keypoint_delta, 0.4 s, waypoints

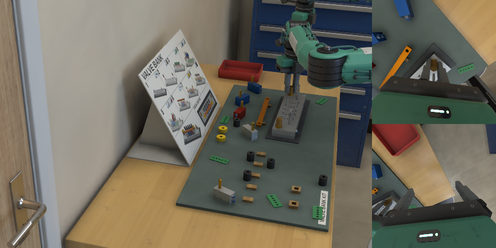R 451 686 2040, 0 100 0, 57 0 82, 110. L 383 776 1791, 0 100 -1, 96 0 27, 17. Base. Camera 837, 1 46 89, 100 -2 0

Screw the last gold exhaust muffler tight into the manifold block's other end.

R499500500501500500501500500 L499501500539500506460500493 B500500500
